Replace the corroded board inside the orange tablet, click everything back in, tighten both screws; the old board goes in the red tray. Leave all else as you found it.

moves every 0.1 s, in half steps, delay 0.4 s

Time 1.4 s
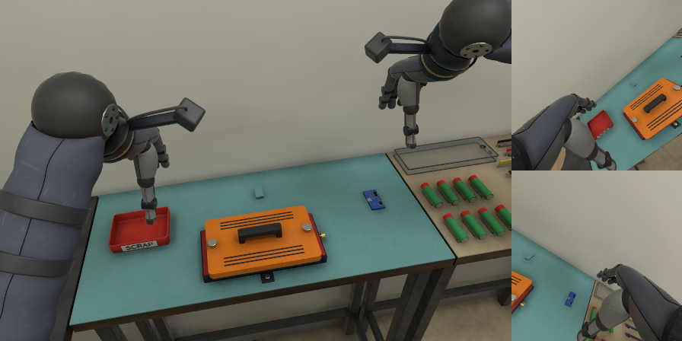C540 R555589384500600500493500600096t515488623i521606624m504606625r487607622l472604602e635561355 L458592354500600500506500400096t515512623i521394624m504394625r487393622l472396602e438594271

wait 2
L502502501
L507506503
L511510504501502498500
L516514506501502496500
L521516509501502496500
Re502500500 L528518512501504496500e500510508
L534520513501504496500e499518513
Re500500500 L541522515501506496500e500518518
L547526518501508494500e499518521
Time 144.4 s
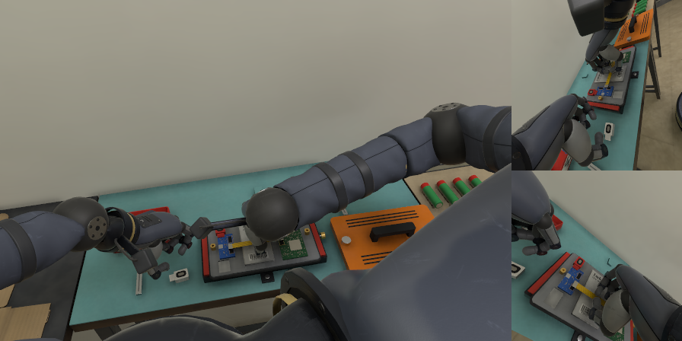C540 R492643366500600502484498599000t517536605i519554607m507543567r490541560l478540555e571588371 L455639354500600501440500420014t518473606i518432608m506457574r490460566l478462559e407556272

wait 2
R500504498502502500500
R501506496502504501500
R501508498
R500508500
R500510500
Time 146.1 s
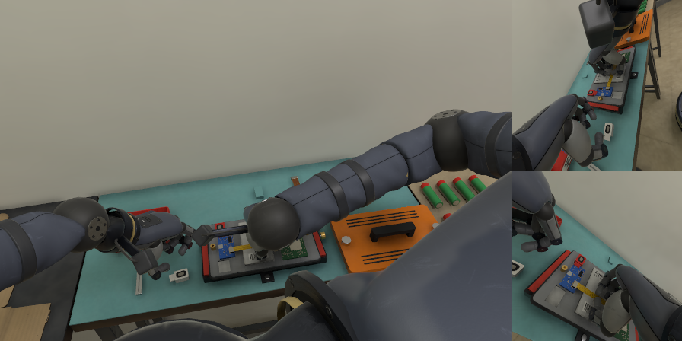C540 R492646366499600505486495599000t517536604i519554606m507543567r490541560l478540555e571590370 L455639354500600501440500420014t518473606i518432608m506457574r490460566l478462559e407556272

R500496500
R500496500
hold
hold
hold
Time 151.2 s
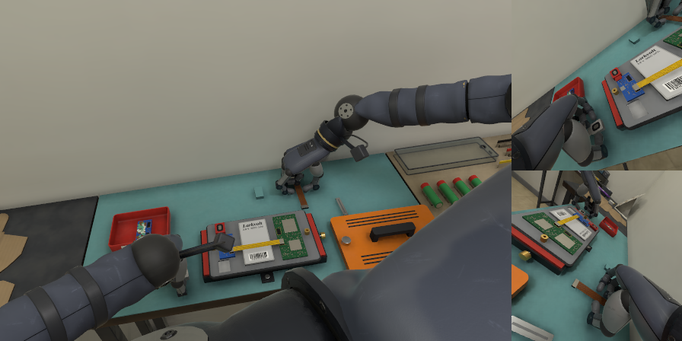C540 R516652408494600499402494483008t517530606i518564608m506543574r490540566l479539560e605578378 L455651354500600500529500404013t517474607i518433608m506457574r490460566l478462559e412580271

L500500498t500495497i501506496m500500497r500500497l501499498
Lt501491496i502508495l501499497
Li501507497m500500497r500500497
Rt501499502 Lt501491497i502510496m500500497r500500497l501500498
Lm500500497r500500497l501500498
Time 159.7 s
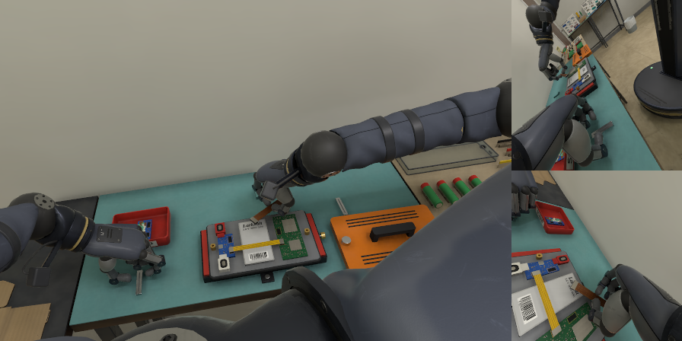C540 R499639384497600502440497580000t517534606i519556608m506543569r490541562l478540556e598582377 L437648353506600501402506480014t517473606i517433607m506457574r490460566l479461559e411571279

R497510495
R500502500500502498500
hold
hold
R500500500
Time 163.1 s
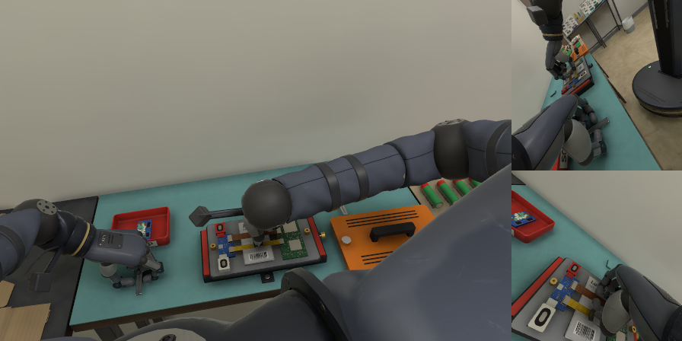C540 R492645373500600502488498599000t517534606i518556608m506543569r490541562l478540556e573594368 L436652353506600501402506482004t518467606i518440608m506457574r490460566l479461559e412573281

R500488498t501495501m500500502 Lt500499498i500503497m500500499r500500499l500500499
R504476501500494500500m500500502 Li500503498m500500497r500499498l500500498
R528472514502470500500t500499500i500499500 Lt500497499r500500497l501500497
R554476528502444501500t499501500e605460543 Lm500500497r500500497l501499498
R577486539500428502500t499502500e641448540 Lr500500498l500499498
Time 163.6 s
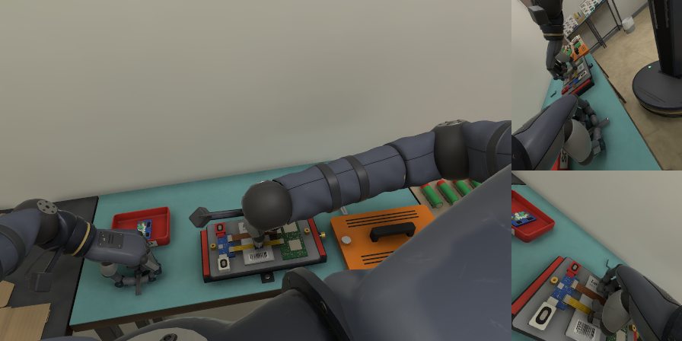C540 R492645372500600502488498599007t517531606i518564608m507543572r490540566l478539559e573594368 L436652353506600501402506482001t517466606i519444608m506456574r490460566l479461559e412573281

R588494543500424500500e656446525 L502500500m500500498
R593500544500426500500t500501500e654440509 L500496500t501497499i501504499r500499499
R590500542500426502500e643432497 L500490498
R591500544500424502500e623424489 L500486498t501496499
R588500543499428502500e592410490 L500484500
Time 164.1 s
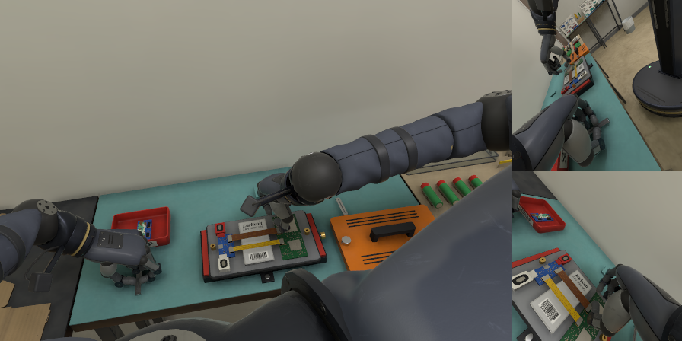C540 R504640379499600503449497586007t517531607i518563608m507543574r490540566l479539559e592586375 L436652353506600501402506482000t517465605i519445607m507456570r490460562l479460556e412573281

R570504537499444504500e554420495 L505480503i500503499
R548510528499458504500 L509476504i500504498
R538516520500466500500 L511474504
R536516522500468500500 L511474504
R531520519500466500500e509512494 L522474507500502502500
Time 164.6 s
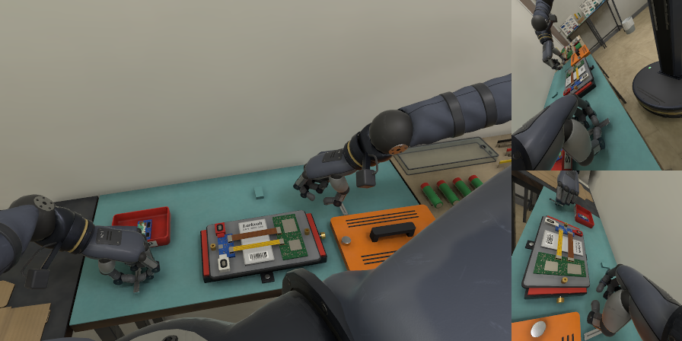C540 R527640390496600502407496536007t517531607i518563608m507543574r490540566l479539559e625567376 L437649353506600501402506482000t518464606i519446608m507456569r490459561l478460555e411572280

R522524513500460502500e509550487 L538476514
R516530506500454502500e501566487 L551478517
R509526504500460502500e494556491 L560484519498500500500
R502514501500476500500e495532495 L572490526
R500502500500492500500 L583496530500502502500
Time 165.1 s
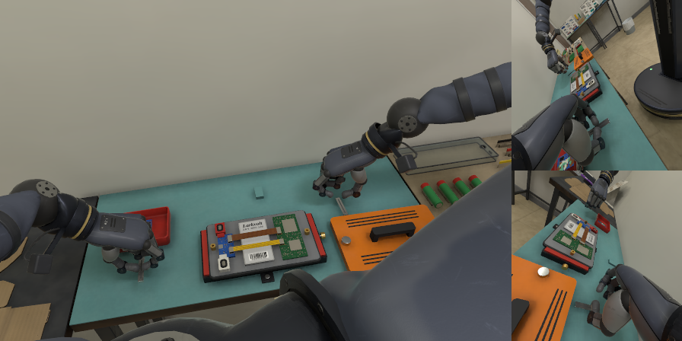C540 R535644395495600501400495508007t517531606i518563608m507543574r490540566l479539559e629559375 L440643354506600501402506482000t518464606i519446608m507456569r490459561l478460555e410569279

L589498530
L591498530e523506552
L591500528500502500500e525502554
L580506526500502502500
L556516518
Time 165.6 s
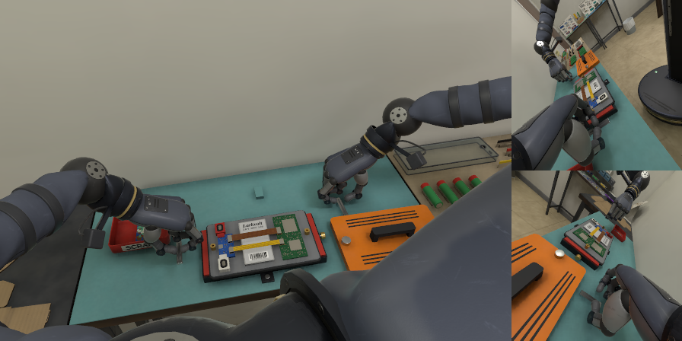C540 R537648396494600499402494481007t517531606i518563608m507543574r490540566l479539559e629570373 L459639361504600501401504484000t518464606i519446608m507456569r490459561l478460555e412569287

L533520511
L513514503500500500500
L504506501
hold
L500500500
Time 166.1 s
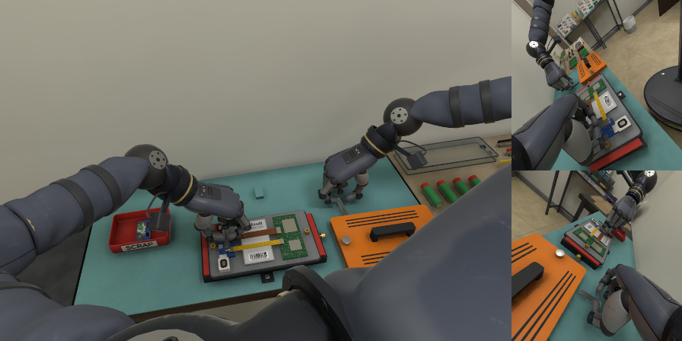C540 R538648396494600499402494481007t517531606i518563608m507543574r490540566l479539559e629570373 L479641368503600501401503485000t518464606i519446608m507456569r490459561l478460555e419571299

hold
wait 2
R501512498 L500502498500502508500
R501522496500498500500 L500506498500504516500
R501520498 L500506500
R500510500 L500508502501500506500
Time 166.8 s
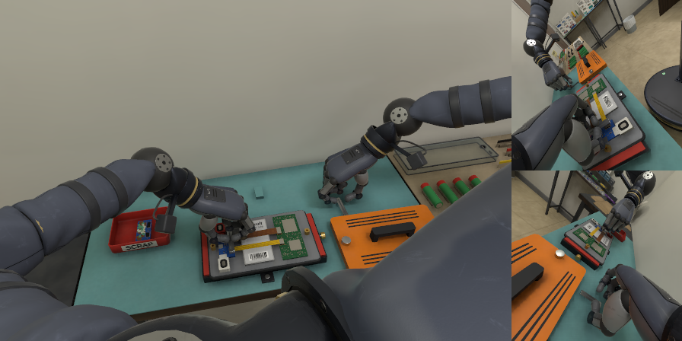C540 R537648396494600499402494481007t517531606i518563608m507543574r490540566l479539559e629570373 L480643368503600501401503485000t518464606i519446608m507456569r490459561l478460555e420572301

R500506500 L498510500500500502500
L500510498
L500512498
Rt501499500 L500514498
L500518498
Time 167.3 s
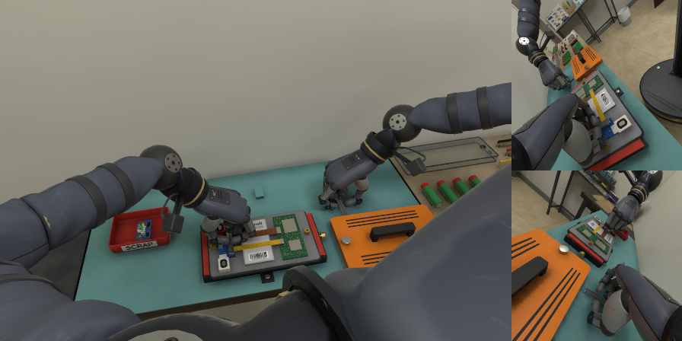C540 R538652395494600499402494480007t517531606i518563608m507543574r490540566l479539559e628572373 L480644368494600501401495486000t518464606i519446608m507456569r490459561l478460555e420571302

L500522498
hold
hold
L500510498
Rt500500501 L500502498
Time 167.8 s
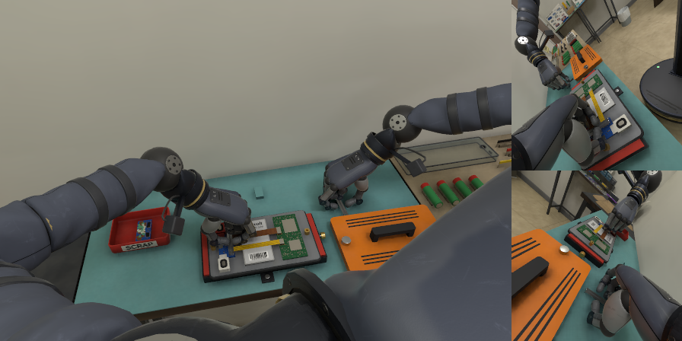C540 R538652395494600499402494480007t517531606i518563608m507543574r490540566l479539559e628572373 L480645368495600501401495486000t518465605i519446607m507456569r490459561l478460555e421572303

L500498498
L498494499e496490499
hold
Rt499499501
hold
Rt498499501
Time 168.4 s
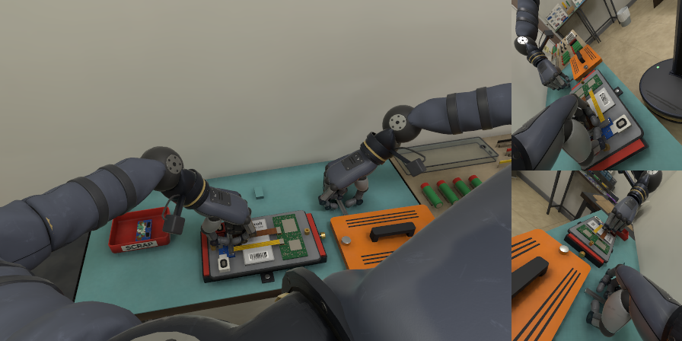C540 R538652395494600499402494480007t518531606i518563608m507543574r490540566l479539559e628572373 L480645368494600501401495487000t518465606i519446607m507456569r490459561l478460555e421572303

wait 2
Rt499504500i500495500 L498498499t500497498i500503498
L498500499t500500499i500498499m500500502r500500502l500500501
Rt500504500i501495500 L496502499t500504500i499493500r500501503l500500502
Ri501495500 Lt500505501i499492500m500500502r500502503
Rt500502500i500495500 L496500499t500505500i499493500m500500502r500500502l500500502
Rt500498500i500499500 L498498500t500502500i500497500m500500502r500500502
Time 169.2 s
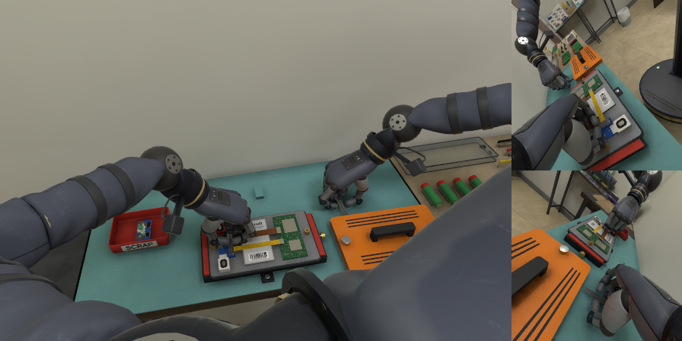C540 R538652395494600499402494480006t518532606i518562608m507543574r490540566l479539559e628572373 L480645368495600501401495487000t517464607i519446608m507456569r490459561l478460555e420571303

Rt501502498i501498498m500500499r500500499l500500499 L500486500m500500502
Rm500500498r500500497l500500498 L496472499500498500500m500500502l501501501
Rt500504498i500496498m500500497l501500497 L467464491500490498500l501501501
Rt500503499m500500497r500500497 L435462485499480496500
R500500498r500501498l500501498 L409464479501474496500e461476433
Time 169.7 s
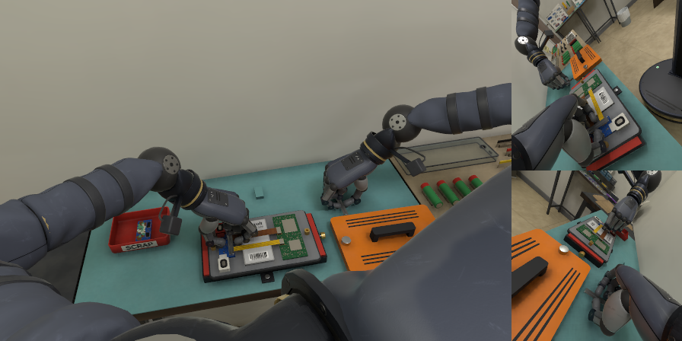C540 R538652395494600499402494480000t517534606i519556608m507543574r490540566l479539559e628572373 L479645368495600501401495486007t517469606i518437608m507457572r490460565l478460558e420571302

Rm500500498 L397466475501474496500e462470425
R500496500r500501499 L394466476499474496500
R500490500 L398466477499474496500
R500486500t500503499 L413472480500474498500
R498480499 L433480485500476498500
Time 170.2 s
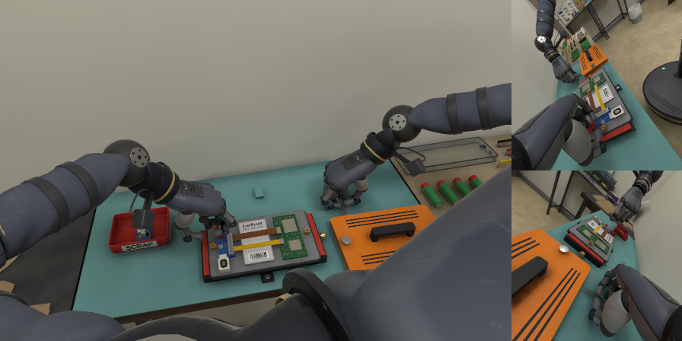C540 R538652395494600499402494480000t518535605i519555607m507543570r490540562l479539556e628572373 L467636365497600500403497474007t517469606i518437608m507457574r490460566l479461559e414566292

R487462491500502500500 L463488492500484498500
R471448482i501497499
R447452465501502498500e474466521 L500500500500500500500
R426466450e453470528
R414482440500502498500e437478529
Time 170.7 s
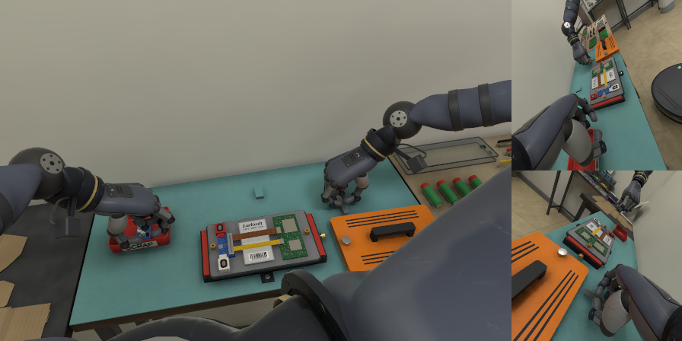C540 R538650395494600499402494480000t517536605i519554607m507543569r490541562l478540556e629571373 L444629359499600500411499454007t517469606i518437608m507457574r490460566l479461559e408561275

R410494439500504498500
R412500441
R417502444500502498500
R436512456500502498500
R456520469
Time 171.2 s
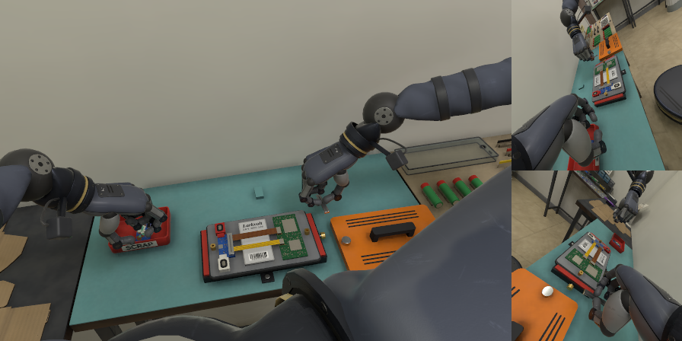C540 R525640387496600499402496482000t517536605i520554607m507543569r490541562l478540556e620564378 L441628359500600500413500450007t517469606i518437608m507457574r490460566l479461559e408561274

R478518485500502500500t501504499
R493508496
hold
Ri500496498
hold
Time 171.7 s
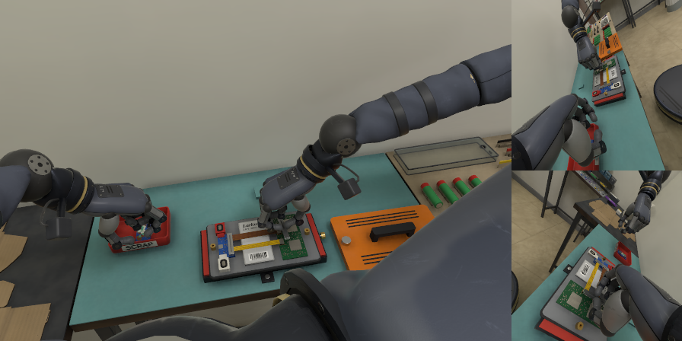C540 R504642372498600499401498484000t517536605i520554607m507543569r490541562l478540556e602565382 L441628359500600500413500450007t517469606i518437608m507457574r490460566l479461559e408561274

hold
hold
Lt500501501i499499502m499500501
Lt501507509i499491511m499499512
Lt501519517i499476517m498485535
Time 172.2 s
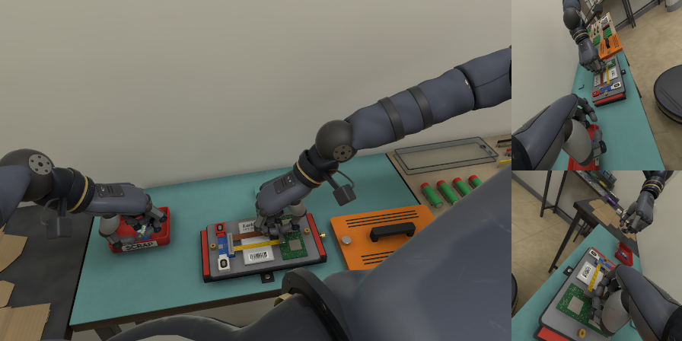C540 R503643371498600499401498485000t517536606i519554608m507543569r490541562l478540556e601566382 L441628359500600500413500450007t517469606i518437608m507457574r490460566l479461559e408561274

Lt499535515i502465513m498463546
Lt500534507i505470504m499443535
Lt498523500i506487500m502457515
Lt498510498i505494498m502474501
Li502498499m502489499
hold
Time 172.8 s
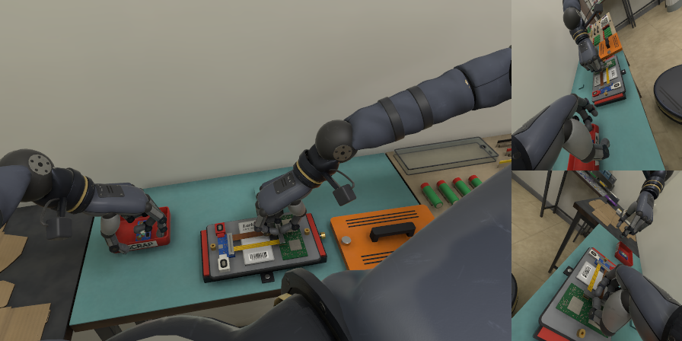C540 R503643371498600499401498485000t517536606i519554608m507543569r490541562l478540556e601566382 L441628359500600500413500450047t518489623i517411626m504442611r490460566l479461559e408561274

Li500499500m500498500
R502502500502502500500 L500500500500492500500t499489501i500510501m500507500
R502504500504506499500e496496501 L496498499500468500500t499483501i500516501m500512500
R502506500503508497500e494496501 L491498496500448500500t500484501m500512500
R500506498 L487496497500440500500t500486500i500512500m500512500
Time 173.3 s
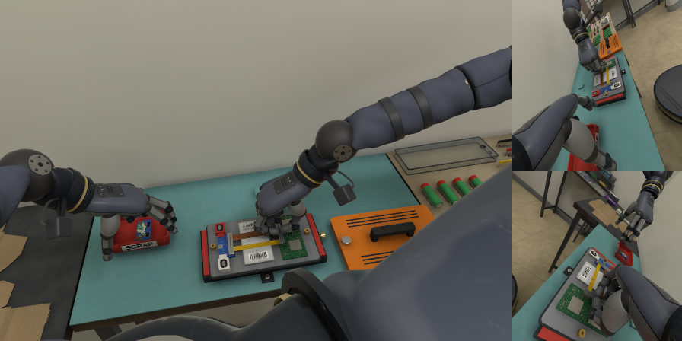C540 R503643371498600499401498485000t517536606i519554608m507543569r490541562l478540556e601566382 L441628359500600500413500450096t516512623i523395624m506394625r490460566l479461559e408561274

R500508498 L485496497500438500500t500486500i500513500m500512500
R500510500 L485496497500436500500t500487500i500513500m500512500
R502512500 L483498498500436500500t500489500i500512500m500512500
R502512500 L481496498502436500500t500498500i500505500m500512500
R502516500 L479498497500436500500t500498500i500504500m500505500
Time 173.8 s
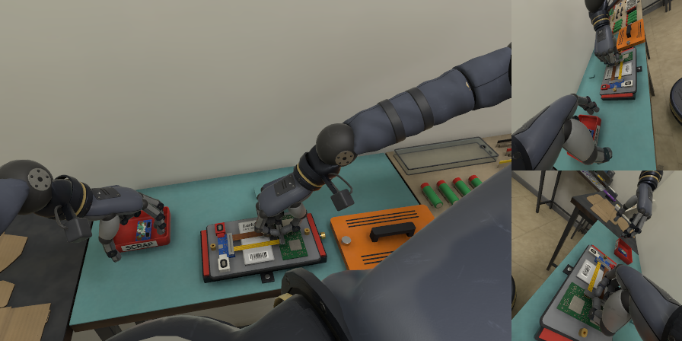C540 R503644372499600502401499489000t517536606i519554608m507543569r490541562l478540556e601566382 L439628358500600500434500425069t515493624i523412625m506408625r490460566l479461559e407559267

R502520500 L477498497500436500500t500498500m500505500e500498492
R502524500 L477496499500436500500t500497500e500498500
L480496501500436500500t500497500i500502500r500500499
R502518500 L480498501500436500500t500501500i501500500r499500500
R502510500 L482500500500438500500t500499500
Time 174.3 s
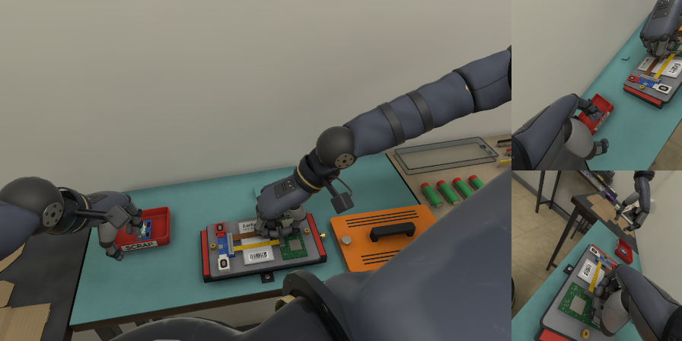C540 R503645372499600502401499489000t517536605i519554607m507543569r490541562l478540556e600567382 L435627358500600500480500402039t515481624i523427625m506426625r490460566l479461559e406557260

R502502500 L484500500500438500500
R502498500 L488498501498436500500t500499500
R502496500 L490498500498436500500
R502496500 L494498499500436500500i499500500e506506550
L496498499500444500500
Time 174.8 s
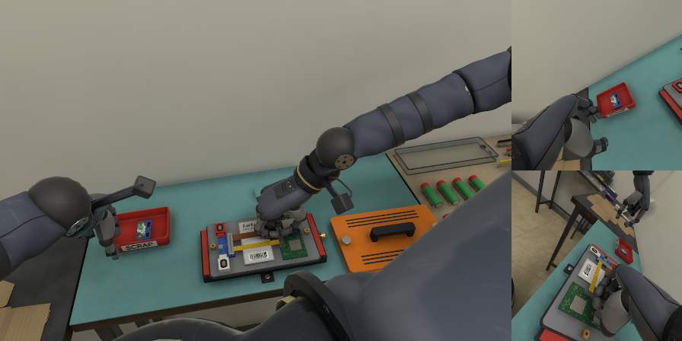C540 R503645372499600502401499489000t517536605i519554607m507543569r490541562l478540556e600567382 L429626357500600501543500410035t515478624i524429625m506429625r490460566l479461559e406558262

L498498499498468500500
hold
hold
R502500500
R502502501t501502499i501498498m500500501
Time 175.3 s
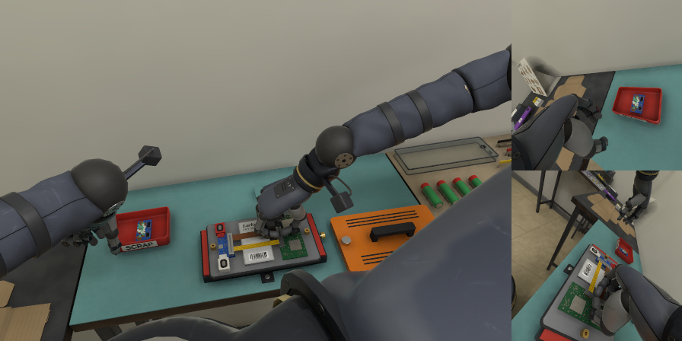C540 R503645371499600501401499489000t517537606i519554608m507543569r490541562l478540556e601567382 L426625356500600501585500447034t515478624i524428625m506429625r490460566l479461559e407561274

R504502501t501498500i500503499m500500502r500500502l500500502
Rt500495502i499507500m499501504r500499503
R504502501t500493502i499508500m499500504r500499503
R502498500t500495500m500500502r500500502l500500502
R500486500t500498499m500500502r500500502
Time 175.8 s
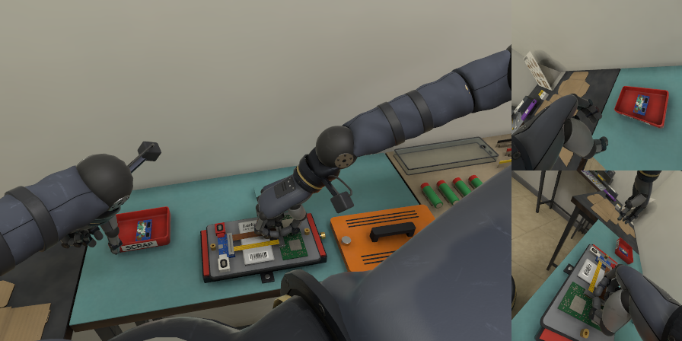C540 R503645372499600502401499489000t518537606i519554608m507543569r490541562l478540556e601567382 L426625356500600500587500451034t515478624i523428625m506429625r490460566l479461559e408561275

R504472501500502500500m500500501 L500500500
R530468503500510500500l501499501
R561472506500518500500e566478493
R585476511498520500500
R595480512498522499500
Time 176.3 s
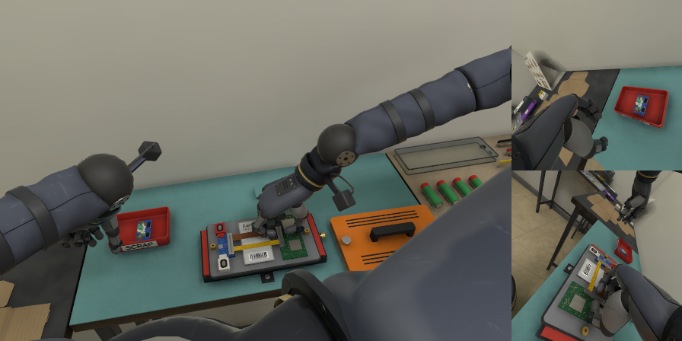C540 R504643372499600502401499489007t518531606i518563608m506543574r490540566l478540559e601566382 L426625356500600500587500450034t515478624i523428625m506429625r490460566l479461559e408561275

R599484511498522499500
R595486510498522499500
R580488508498522499500
R559490507500520498500
R532494505500512498500
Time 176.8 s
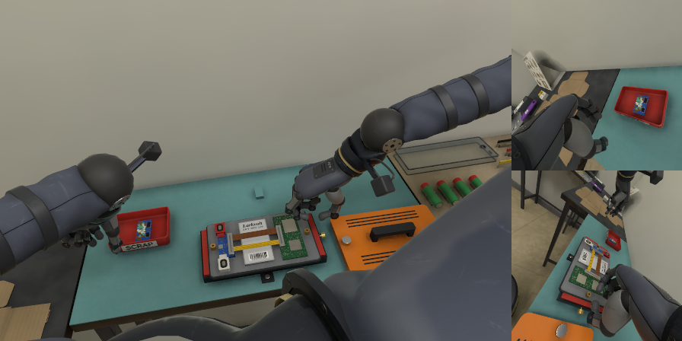C540 R523636374499600501400499506007t518531606i518563608m506543574r490540566l479539560e619561379 L427625356500600500587500450034t515478624i523428625m506429625r490460566l479461559e408561275

hold
hold
R498500500500500500500
R500500500
hold
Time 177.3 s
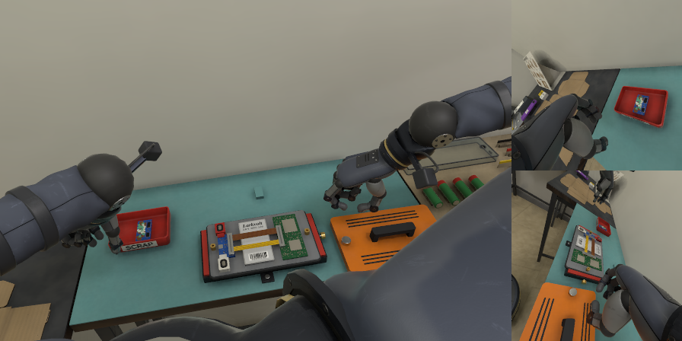C540 R539634376500600500402500522007t518531606i518563608m506543574r490540566l479539560e638560370 L427625356500600500587500450034t515478624i523428625m506429625r490460566l479461559e408561275

Rt500497504i499503505m500500504
Rt500486514i498517515m499504521
Rt501474518i500531517m498527543
Rt499465512i505533510m499552544
Rt499471503i504522501m500552526
